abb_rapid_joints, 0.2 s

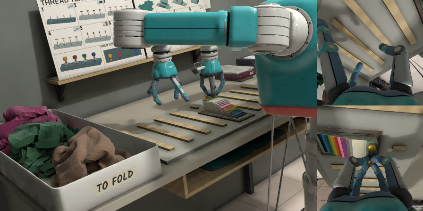R joints 71 32 -62 99 76 -98 131, 431 -84 83, 0 -1 -100, 60 -80 1, 10, tips 0 -11 123, 12 0 122, 0 12 123, -11 0 122. L joints 90 48 -83 100 -84 79 -33, 462 148 125, 0 -1 -100, -21 -98 1, 57, tips 0 35 124, 97 0 108, 0 -36 123, -95 0 110. Torso joints 416. Base. Camera -318 1101 456, 63 -73 -27, -77 -62 -13
T_ROB_R: MoveAbsJ [71.1,31.8,-62.4,99.2,75.9,-97.8,130.9], vmax, fine, tool0;
T_ROB_R: g_MoveTo 9.6;
T_ROB_R: Set_thumb [0.0,-10.6,122.8];
T_ROB_R: Set_index [12.1,0.0,122.5];
T_ROB_R: Set_middle [0.0,12.4,122.8];
T_ROB_R: Set_ring [-10.8,0.0,122.1];
T_ROB_L: MoveAbsJ [90.0,48.2,-83.1,99.8,-84.5,79.5,-32.7], vmax, fine, tool0;
T_ROB_L: g_MoveTo 57.4;
T_ROB_L: Set_thumb [0.0,35.3,123.6];
T_ROB_L: Set_index [96.5,0.0,108.3];
T_ROB_L: Set_middle [0.0,-35.5,123.4];
T_ROB_L: Set_ring [-95.2,0.0,109.6];
Set_torso [415.8];
Set_base [0.0,0.0,0.0];

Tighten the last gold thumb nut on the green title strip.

T_ROB_R: MoveAbsJ [71.2,31.8,-62.4,99.0,75.9,-97.8,131.0], vmax, fine, tool0;
T_ROB_R: g_MoveTo 12.1;
T_ROB_R: Set_thumb [0.0,-12.6,122.7];
T_ROB_R: Set_index [14.2,0.0,122.5];
T_ROB_R: Set_middle [0.0,14.4,122.8];
T_ROB_R: Set_ring [-12.7,0.0,122.1];
T_ROB_L: MoveAbsJ [90.0,48.1,-83.1,99.8,-84.5,79.5,-32.8], vmax, fine, tool0;
T_ROB_L: g_MoveTo 57.7;
T_ROB_L: Set_thumb [0.0,36.0,123.1];
T_ROB_L: Set_index [96.6,0.0,108.5];
T_ROB_L: Set_middle [0.0,-36.4,123.3];
T_ROB_L: Set_ring [-96.6,0.0,108.7];
Set_base [0.1,0.0,0.0];
